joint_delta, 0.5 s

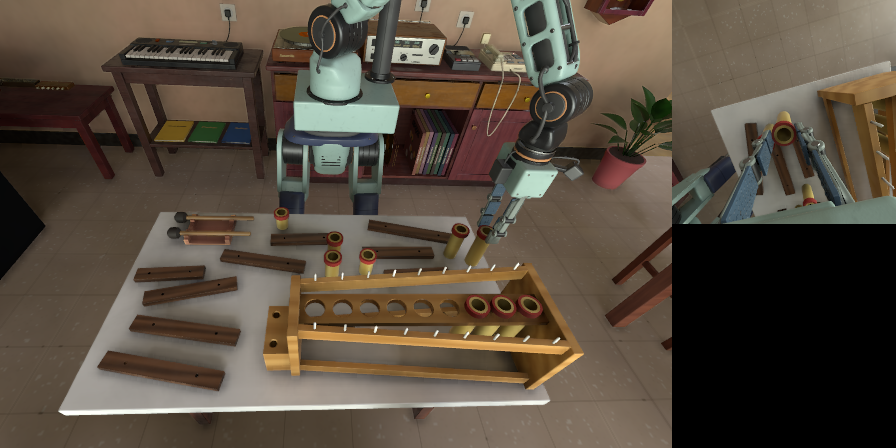R joints -49 39 -8 102 8 39 -54, 403 337 895, 0 0 -100, 100 0 0, 39. Torso joints 391. Base. Camera 882 -42 1376, -71 6 -71, 3 100 5

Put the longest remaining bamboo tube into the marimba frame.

R498401471456486646491491 B500500500
